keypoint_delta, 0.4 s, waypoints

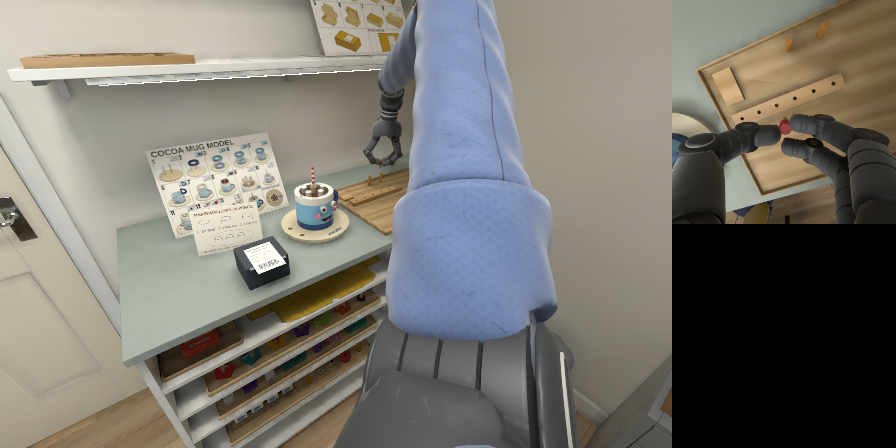R 178 402 1084, -6 100 8, 98 4 17, 4, tips 0 -15 158, 15 15 160, -15 8 159. Base. Head -60 32. Camera 561, 0 53 85, 100 0 0

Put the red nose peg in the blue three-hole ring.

R486432390429464560418473563t500501499i500497499m500500500 B500500500
